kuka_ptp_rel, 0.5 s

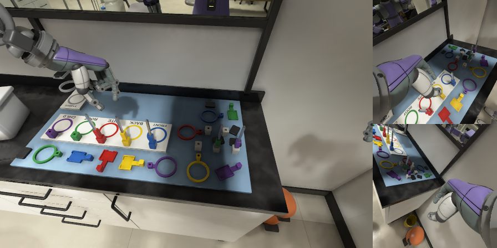R joints 49 110 -45 121 116 -42 -24, 345 -371 203, 0 0 -100, 84 54 0, 17, tips 15 24 124, 15 69 125, 7 43 74, -10 40 66. L joints 63 72 -37 118 92 -73 19, 402 232 220, -19 -20 -96, -89 45 8, 15, tips 15 -26 124, 15 -68 125, 6 -43 74, -10 -41 66. Torso joints 518. Base. Head 6 49. Camera 106 8 496, 65 7 -75, 10 -99 0

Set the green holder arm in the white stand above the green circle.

L: PTP_REL {A1 10.00, A2 -27.06, A3 -8.72, A4 -9.06, A5 -5.95, A6 -8.34, A7 -7.85}
L: GRIP(15.0)
